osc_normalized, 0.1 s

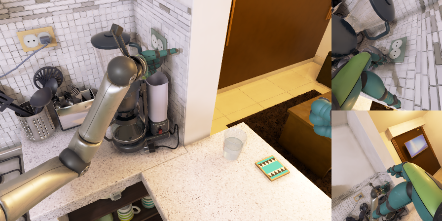R 417 -119 612, -21 96 -18, 87 27 40, 96, tips 15 -12 123, 21 106 124, 4 106 125, -13 107 122, -28 104 102. L 685 436 400, 100 -1 -5, 2 -84 54, 96, tips 15 12 123, 21 -106 124, 4 -106 125, -13 -107 122, -28 -104 102. Camera 271 -150 767, 45 62 -64, 81 -59 0

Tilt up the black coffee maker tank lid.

[0.000, 0.000, 0.000, 0.000, 0.000, 0.000, -1.00, 0.000, 0.000, 0.000, 0.000, 0.000, 0.000, 0.000, 0.000, 0.000, 0.000, 0.000, 0.000, 0.000, 0.000, 0.000, -0.011, -0.018, -0.008, 0.000, 0.000, 0.000, -1.00, 0.000, 0.000, 0.000, 0.000, 0.000, 0.000, 0.000, 0.000, 0.000, 0.000, 0.000, 0.000, 0.000, 0.000, 0.000]
